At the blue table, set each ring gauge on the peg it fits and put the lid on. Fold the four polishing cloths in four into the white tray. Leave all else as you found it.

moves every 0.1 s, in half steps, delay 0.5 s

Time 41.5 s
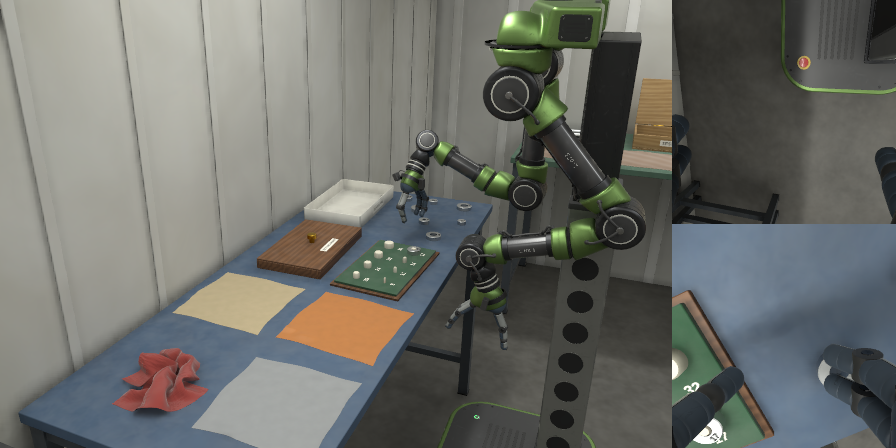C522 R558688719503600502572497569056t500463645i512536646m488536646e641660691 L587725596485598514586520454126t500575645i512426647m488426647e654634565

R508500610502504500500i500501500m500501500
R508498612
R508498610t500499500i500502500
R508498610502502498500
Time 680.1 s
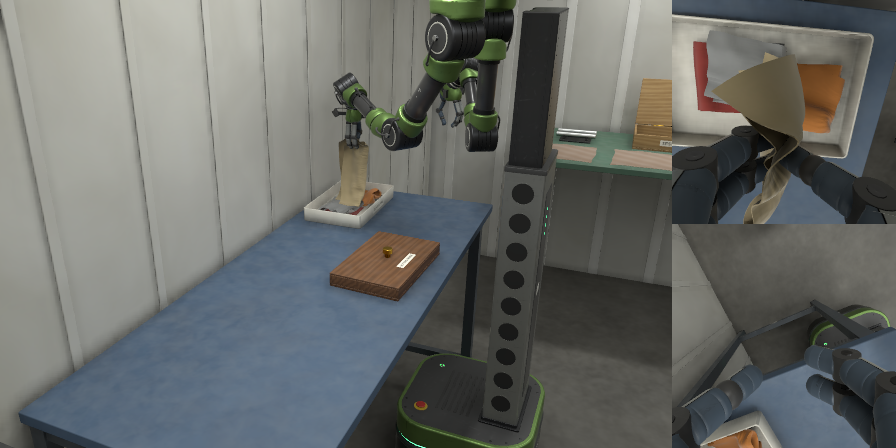C522 R608644854501600499574498432030t500476646i512523647m488523647e622638772 L513652805500600500541500591000t500504642i512493646m488493645e547620716

L513502528
L513502530
L513502528
L513502528
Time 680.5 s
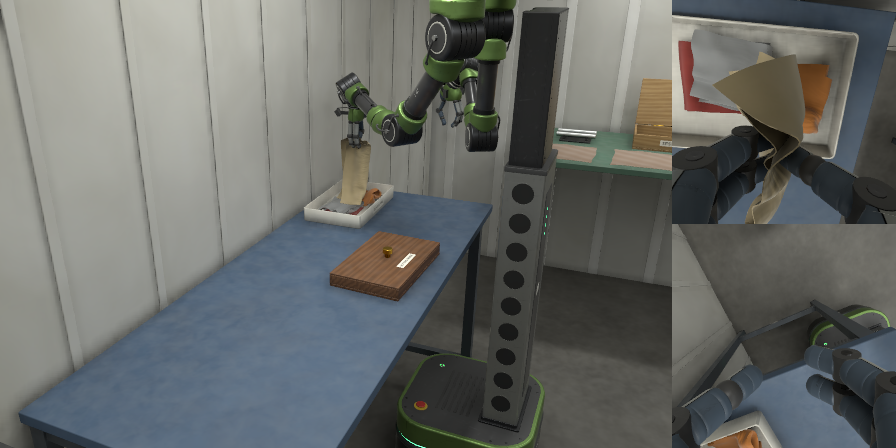C522 R608644854501600499574498432030t500476646i512523647m488523647e622638772 L515653810500600500541500591000t500504642i512493646m488493645e547618719

L511502526
L509500518
L504498508
hold
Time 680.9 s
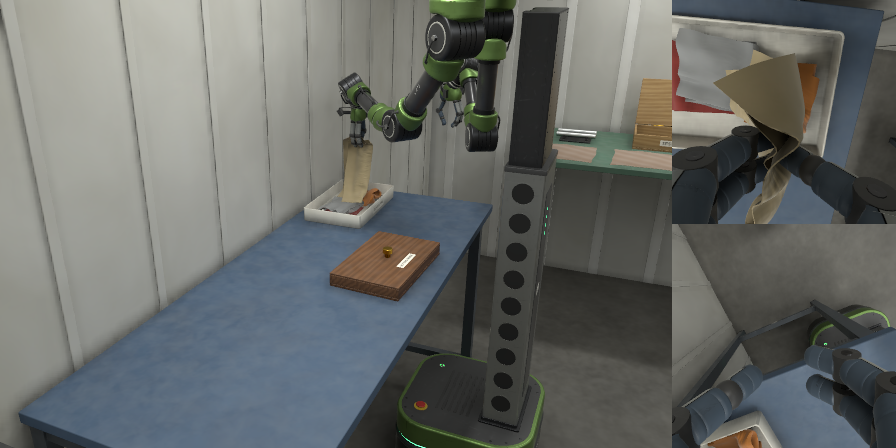C522 R608644854501600499574498432030t500476646i512523647m488523647e622638772 L518654816500600500541500591000t500504642i512493646m488493645e548615723

hold
hold
hold
hold
